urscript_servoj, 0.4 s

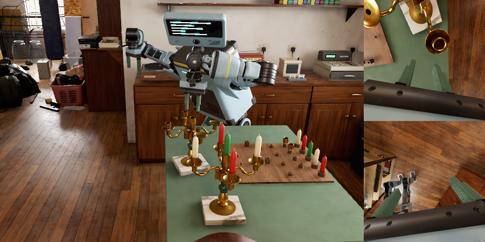R joints 157 84 -91 127 -63 115 -130, 320 -389 234, 0 0 -100, 0 -100 0, 110. L joints -21 118 69 104 109 -98 -107, 474 358 214, 4 1 -100, 53 -84 1, 40. Torso joints 366. Base. Camera 1362 1376 702, -58 -72 -38, -78 63 1
servoj([2.7460, 1.4575, -1.5847, 2.2222, -1.0947, 2.0139, -2.2671]) # right
rq_move(0) # right
servoj([-0.3700, 2.0632, 1.2073, 1.8198, 1.8979, -1.7100, -1.8693]) # left
rq_move(163) # left
set_torso([0.366])
set_base([0.000, 0.000, 0.0000])

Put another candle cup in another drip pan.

servoj([2.7477, 1.4573, -1.5829, 2.2214, -1.0932, 2.0160, -2.2667]) # right
servoj([-0.2959, 1.7053, 1.2073, 2.0109, 1.8782, -1.7781, -1.7552]) # left
set_torso([0.365])
